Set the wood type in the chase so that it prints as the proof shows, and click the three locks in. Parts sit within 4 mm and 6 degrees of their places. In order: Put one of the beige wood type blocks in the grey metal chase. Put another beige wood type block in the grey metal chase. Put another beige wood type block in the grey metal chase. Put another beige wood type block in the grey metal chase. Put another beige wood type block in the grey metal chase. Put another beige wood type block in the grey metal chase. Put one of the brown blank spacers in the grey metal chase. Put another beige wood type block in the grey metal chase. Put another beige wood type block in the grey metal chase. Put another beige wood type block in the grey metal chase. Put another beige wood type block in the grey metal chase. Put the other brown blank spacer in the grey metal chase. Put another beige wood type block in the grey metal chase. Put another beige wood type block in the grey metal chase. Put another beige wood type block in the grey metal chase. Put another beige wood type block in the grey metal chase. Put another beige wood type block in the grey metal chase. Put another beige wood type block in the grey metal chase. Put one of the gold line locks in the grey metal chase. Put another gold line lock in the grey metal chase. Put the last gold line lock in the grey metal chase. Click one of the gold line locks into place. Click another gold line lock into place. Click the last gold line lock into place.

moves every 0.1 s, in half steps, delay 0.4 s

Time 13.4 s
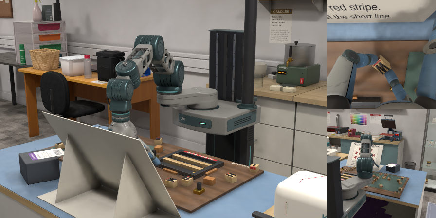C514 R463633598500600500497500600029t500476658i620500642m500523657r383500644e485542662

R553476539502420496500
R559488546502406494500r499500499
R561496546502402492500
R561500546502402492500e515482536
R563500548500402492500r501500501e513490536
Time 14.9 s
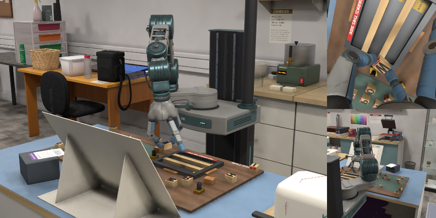C514 R503625628509599508421512441029t500476658i620500642m500524658r381500643e497525686

R500500502
hold
R500500500
R500510498502500500500
R500518496
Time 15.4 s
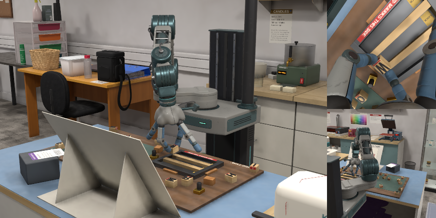C514 R506628631510599509433513427029t500476658i620500642m500524658r381500643e498526686

R500520498
R498516500
R498512502
R496508502
R496504500500498502500
R496502500498498504500
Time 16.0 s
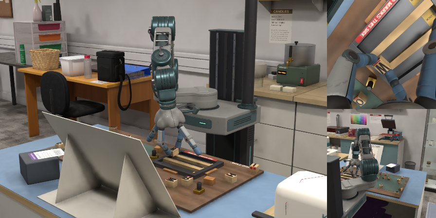C514 R506632631510599510433514427029t500476658i620500642m500524658r381500643e498527684

R500502502492500506500
R502504506488500510500
R502506508488500512500e515494528
R502506506488500512500
R498506506
